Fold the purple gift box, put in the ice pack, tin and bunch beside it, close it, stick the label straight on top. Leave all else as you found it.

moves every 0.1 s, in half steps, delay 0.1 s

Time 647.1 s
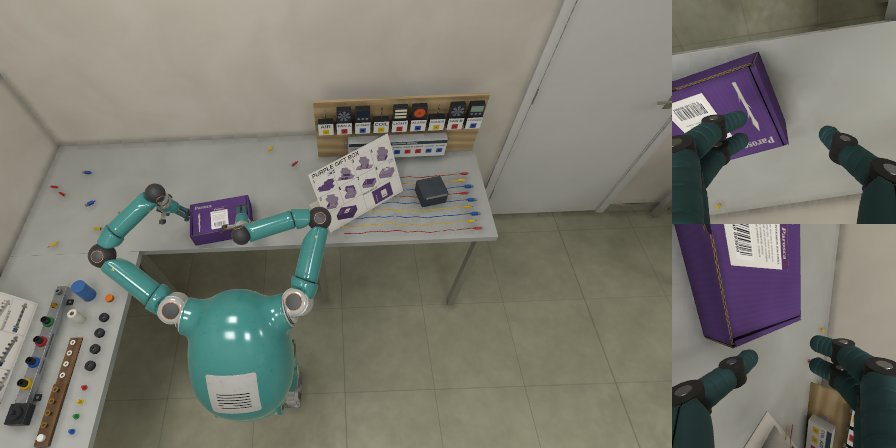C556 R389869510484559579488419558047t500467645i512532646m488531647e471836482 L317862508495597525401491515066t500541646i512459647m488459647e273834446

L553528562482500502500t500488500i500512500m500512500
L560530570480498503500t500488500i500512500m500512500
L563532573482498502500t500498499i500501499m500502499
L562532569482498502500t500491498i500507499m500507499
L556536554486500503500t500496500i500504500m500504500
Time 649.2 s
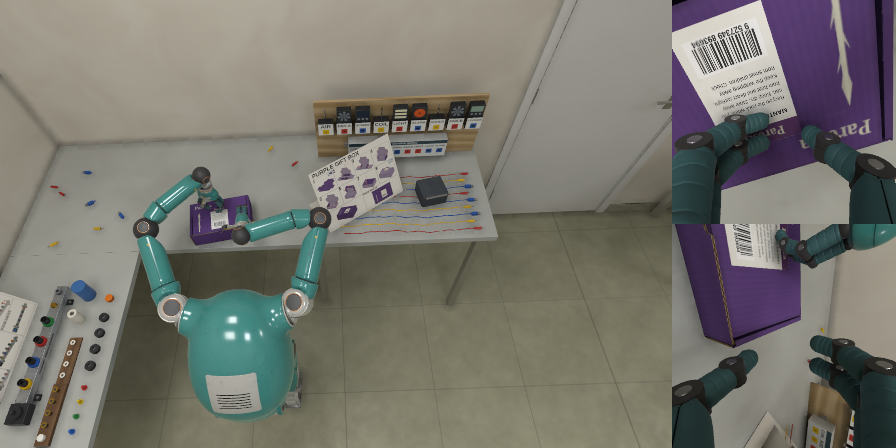C556 R389869509484559579488419558047t500467645i512532646m488531647e471836482 L345885533493600503401493515029t500525645i512478646m488479645e303839475

Li500494503m500492503
L496514501t500504500i500489503m500486503
L496492501t500513500i500478502m500475502e510488498
L495464498t500516500i500471501m500468501
L480440482505500502500i500479499m500474499
L460430461511500500500t500507500i500496499m500496499
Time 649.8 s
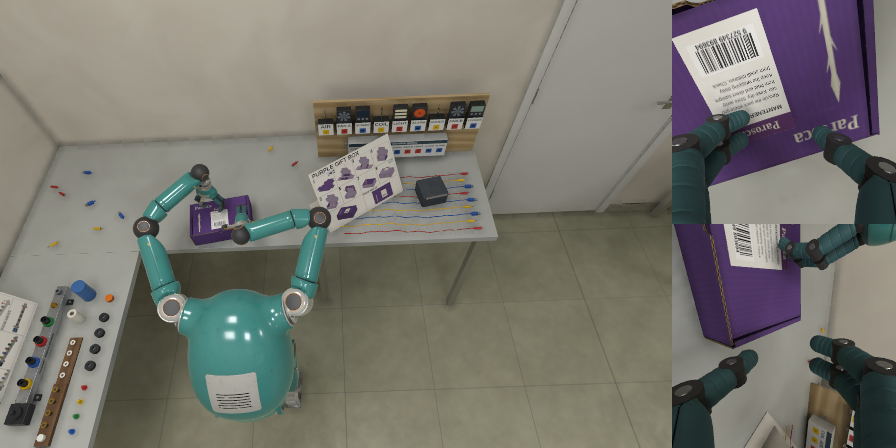C556 R389869510484559579488419558047t500467645i512532646m488531647e471836482 L343878532492600503402491515070t500539645i512453648m488451647e303835473

L436442443514502497500i500505499m500507499
L424458432516502496500m500510500
L420466427518500498500i500504500
L422466427518500498500i500502500
L431470434516500496500
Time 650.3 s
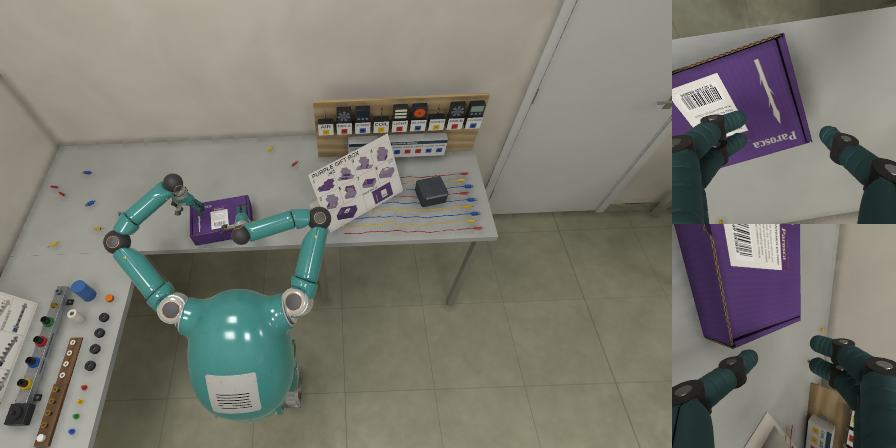C556 R389869510483559579488419558047t500467645i512532646m488531647e471836482 L324866514494598520401491515067t500542645i512458647m488458647e278834452

L442476447512502498500
L467486469
L490496491500500500500
hold
hold
